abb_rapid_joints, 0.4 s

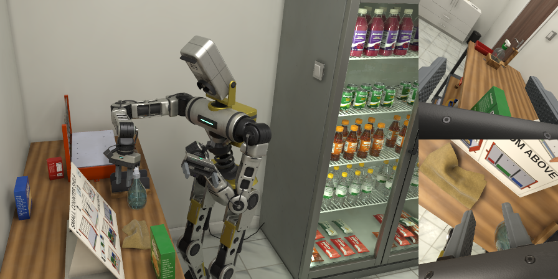R joints 89 22 -83 87 -97 90 41, 501 -49 1045, 14 7 -99, 40 -91 0, 36. L joints 11 0 -41 136 -89 -102 -121, 361 239 1133, 57 82 -6, 77 -50 39, 104. Torso joints 461. Base. Camera 1222 1125 1849, -64 -64 -41, -72 69 4
T_ROB_R: MoveAbsJ [89.5,21.7,-82.6,87.1,-96.7,90.4,41.0], vmax, fine, tool0;
T_ROB_R: g_MoveTo 35.7;
T_ROB_L: MoveAbsJ [10.7,-0.1,-41.0,136.3,-88.6,-101.8,-121.2], vmax, fine, tool0;
T_ROB_L: g_MoveTo 103.6;
Set_torso [461.2];
Set_base [0.0,0.0,0.0];

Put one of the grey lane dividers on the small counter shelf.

T_ROB_R: MoveAbsJ [88.8,36.2,-81.8,102.4,-96.7,93.2,58.6], vmax, fine, tool0;
